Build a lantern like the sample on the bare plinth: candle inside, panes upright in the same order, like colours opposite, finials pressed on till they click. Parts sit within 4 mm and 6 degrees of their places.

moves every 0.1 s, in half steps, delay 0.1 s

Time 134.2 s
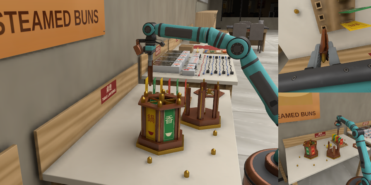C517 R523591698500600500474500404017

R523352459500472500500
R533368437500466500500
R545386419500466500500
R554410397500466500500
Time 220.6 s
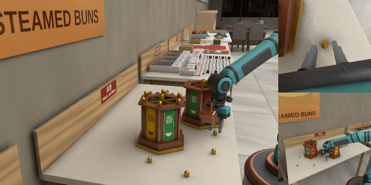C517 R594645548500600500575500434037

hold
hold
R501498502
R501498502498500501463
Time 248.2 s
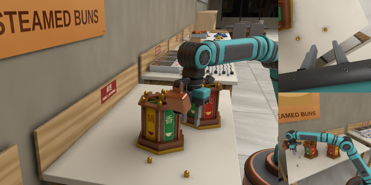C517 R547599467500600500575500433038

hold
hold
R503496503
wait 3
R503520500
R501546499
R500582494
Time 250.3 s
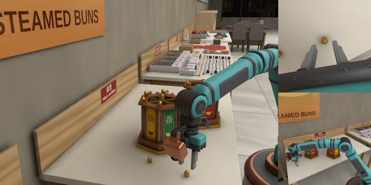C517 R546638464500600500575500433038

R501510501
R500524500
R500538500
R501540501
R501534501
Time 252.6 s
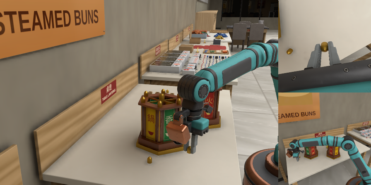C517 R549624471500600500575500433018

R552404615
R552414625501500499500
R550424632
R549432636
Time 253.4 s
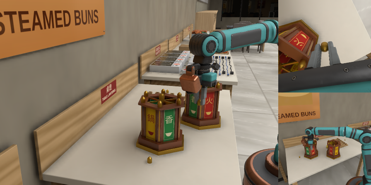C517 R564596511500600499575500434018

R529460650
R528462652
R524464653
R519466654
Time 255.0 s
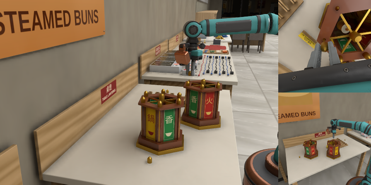C517 R571588605500600500575500434018

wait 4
R503498500
hold
hold
R501500499
R501506499
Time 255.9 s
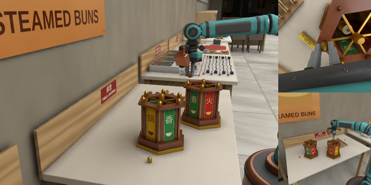C517 R571591605500600500575500434018

R501510499
R503512500
R503512500
R503512500
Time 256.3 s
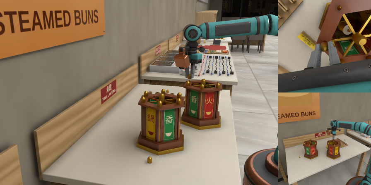C517 R571593605500600500575500434018

R501510501
R501510501
R501510501
R503512500
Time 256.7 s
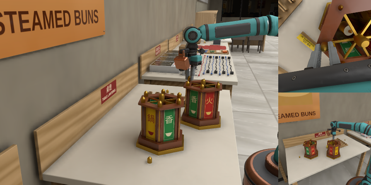C517 R571595605500600500575500434018

R503512500
R503512500
R503514500
R501518501
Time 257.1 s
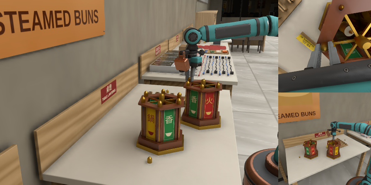C517 R571597605500600500575500434018

R501522501
R501526501
R500498500500500500500
hold
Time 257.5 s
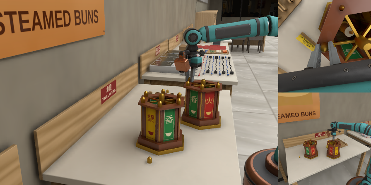C517 R571598605500600500575500434018

hold
hold
hold
hold
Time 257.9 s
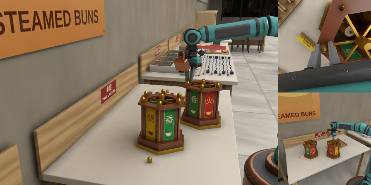C517 R571598605500600500575500434018

R503496500500500500514
R503496500
hold
hold
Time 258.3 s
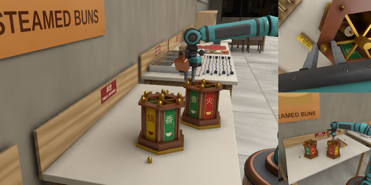C517 R571597605500600500575500434032

R503494500
R503476500
R503452503
R501436513
R497434527
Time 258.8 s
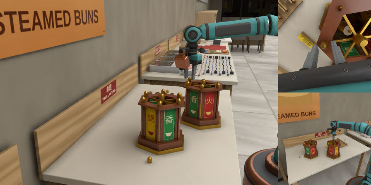C517 R571593605500600500575500434032

R495454555
R491476583500500500506
R486504611
R482524631
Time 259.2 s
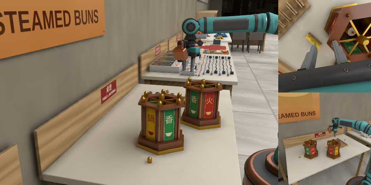C517 R570585616500600500575500434038

R482540642
R483546644
R483554644
R483556641
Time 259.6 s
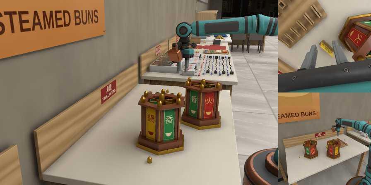C517 R566593640500600499575499434038

R482560639
R483562638
R484566638
R482566636
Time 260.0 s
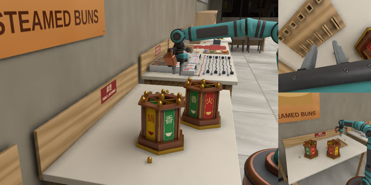C517 R563602661500600499575499433038

R482566636
R481566635
R484568635
R484570632
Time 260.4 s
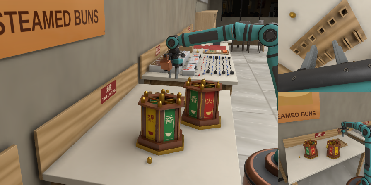C517 R559616689500600499575499434038

R484570627
R485568615
R486562596
R491556575
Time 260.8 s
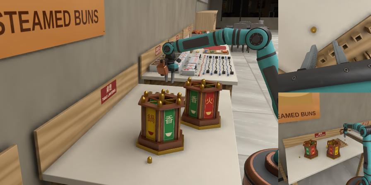C517 R557627708500600499575499434038

R495548545
R499540523
R500526506
hold
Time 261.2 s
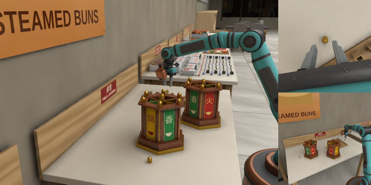C517 R555637719500600500575500434038

hold
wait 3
R499496496
R500496494
R500496494
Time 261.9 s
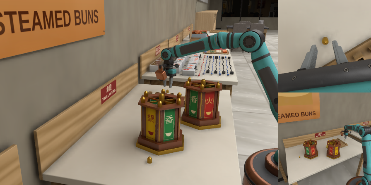C517 R555638719500600500575500434038

hold
hold
R500510497
R500524497
R500538497
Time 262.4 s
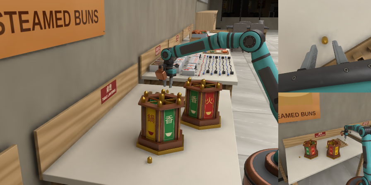C517 R555638719500600500575500434038

R500542497
R502538496
R503528497
R501514499
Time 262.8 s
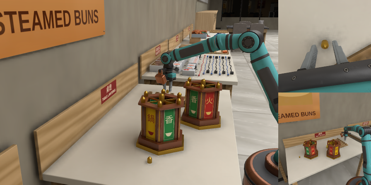C517 R555646718500600500575500434038

hold
hold
R500496497500498500462
hold
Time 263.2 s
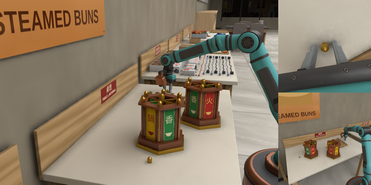C517 R555648719500600500575500434038

hold
hold
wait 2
R503472495
R507448486
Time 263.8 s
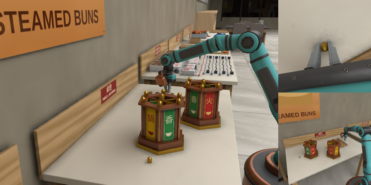C517 R555648718500600500575500434018

R514422461
R521412433
R532406406
R540408385
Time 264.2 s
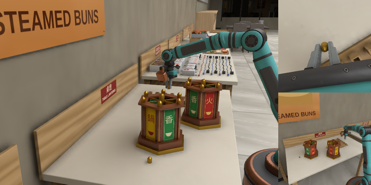C517 R557637713500600500575500434018

R544412374
R544416368
R546420367
R547424366
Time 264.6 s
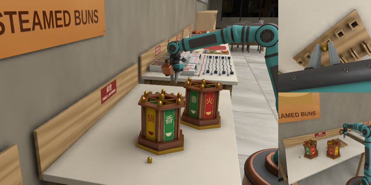C517 R564622692500600500575500434018

R547426366
R546426364
R546428361
R546428361
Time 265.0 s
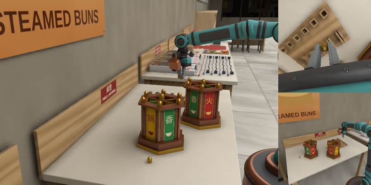C517 R572609669500600501575500434018

R549432362
R548432363
R549436362
R546440361
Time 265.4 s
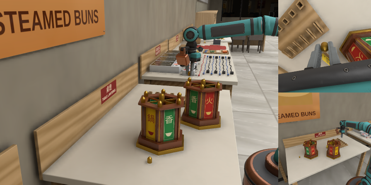C517 R580597645500600501575500434018

R546450367
R542460378
R537478399
R528494420
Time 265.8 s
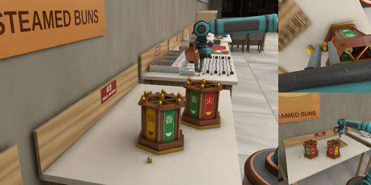C517 R588588622500600501575500434018

R518514447
R509526471
R504522489
hold
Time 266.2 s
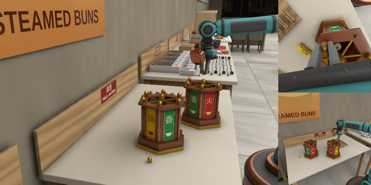C517 R591590611500600500575500434018

hold
R503498500
hold
R503498500
hold
R504498502
hold
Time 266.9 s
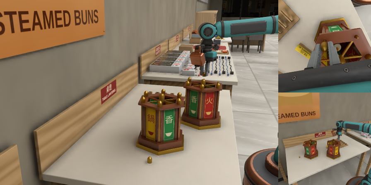C517 R591591610500600500575500434018

R504498502
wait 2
R503500500
R503506500
R503510500
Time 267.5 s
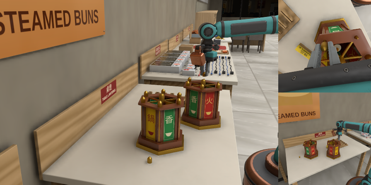C517 R592591610500600500575500434018

R503512500
R503510500
R502510499
R500510500
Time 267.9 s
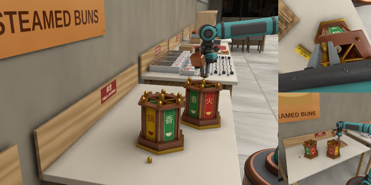C517 R592594610500600500575500434018

R500512500
R503512500
R503512500
R503512500
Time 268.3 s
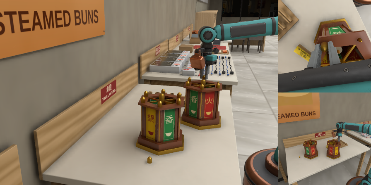C517 R592596610500600500575500434018

R503512500
R503514500
R500518500
R500524500
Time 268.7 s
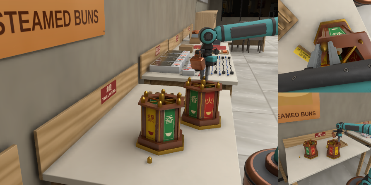C517 R592597610500600500575500434018

R500526500
R502498499
hold
hold
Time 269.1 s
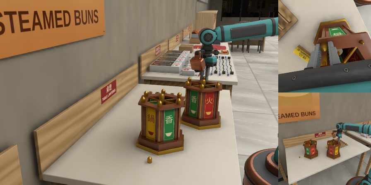C517 R592598611500600500575500434018

hold
R503494500
hold
R501496502500500500514
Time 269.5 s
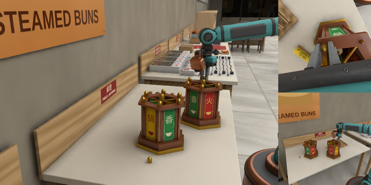C517 R592598610500600500575500434018

hold
R503496500
hold
R503488500
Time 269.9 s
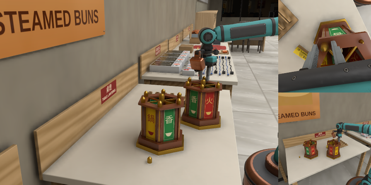C517 R592597611500600500575500434032

R502466499
R498444494
R489436478500502500500
R473438454498506501500
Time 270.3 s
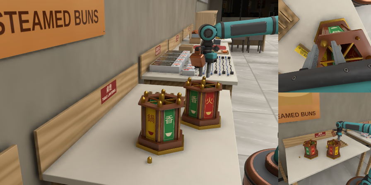C517 R592593610500600500575500434032

R454448423498510501500
R436458399497516503506
R425468381497522503500
R420474372496528504500
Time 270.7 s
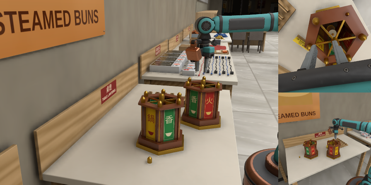C517 R584583599499600500572500430038

R419480367496530504500
R417484367496532505500
R416486367496532505500
R418488367495532506500
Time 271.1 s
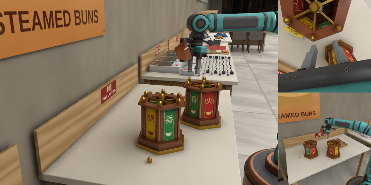C517 R568579573497600498556500417038

R416490368496530507500
R417490369496530507500
R415492368497530505500
R416492368497530505500
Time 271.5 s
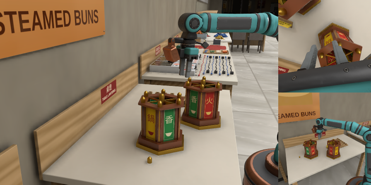C517 R553578550493600498540500408038

R417492369498530506500
R417492369497530508500
R418496371498532508500
R417504370496532507500
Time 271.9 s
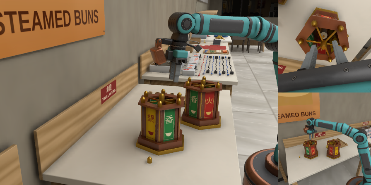C517 R540577529490599498525501403038

R418516371497530505500
R422534375499530506500
R425556386499530506500
R436580398500530506500
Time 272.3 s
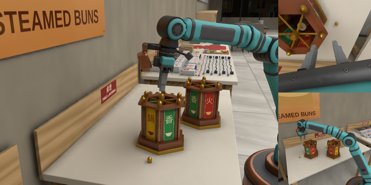C517 R523581504486599500503501400038

R449606420500530506500
R462626441500530506500
R477640466499530506500
R490644483499528506500
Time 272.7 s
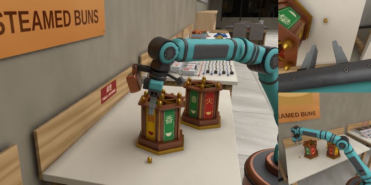C517 R514600490483599503485501401038

R497640496501526506500
R502628500501520506500
R502612501501514504500
R502590501
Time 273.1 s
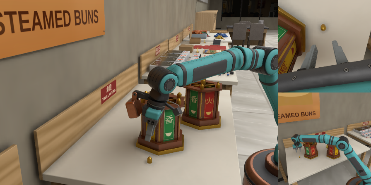C517 R513625488481598506470500405038

R503566501500504500500
R503544501
hold
hold
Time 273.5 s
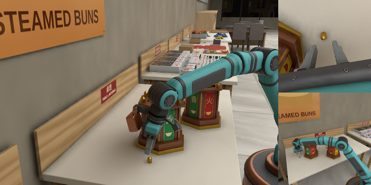C517 R513637488481598507468500405038

hold
hold
hold
R501496502
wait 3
R503510501
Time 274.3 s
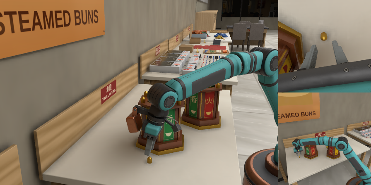C517 R513637489481598507468500405038

R503524501
R503538501
R503540501
R503536501
